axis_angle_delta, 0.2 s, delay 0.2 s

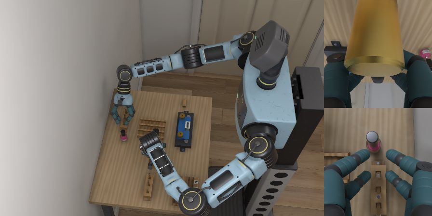R 600 -87 80, 3 56 -83, 100 -5 0, 21, tips 19 -19 131, 19 19 131, -19 19 131, -19 -19 131. L 447 74 112, -1 -35 -94, 100 -3 0, 0, tips 19 4 128, 19 -6 128, -19 -18 131, -19 17 131. Base. Camera 357 877 1606, 4 -56 -82, -100 -7 0

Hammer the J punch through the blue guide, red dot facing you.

right position: 0.0 0.0 -0.2; rotation: -0.37 -0.86 -0.35 0.1; gripper: 2.1; index: 0.0 0.0 0.0; middle: 0.0 -1.2 -0.3; ring: 0.0 1.1 -0.3
left position: 0.0 0.0 0.1; rotation: 1.00 -0.05 -0.03 0.4; thumb: -0.1 -2.0 -1.3; index: 0.0 3.1 -2.3; middle: 0.0 4.0 -2.6; ring: 0.0 -3.9 -2.6
base: 0.0 0.0 0.0
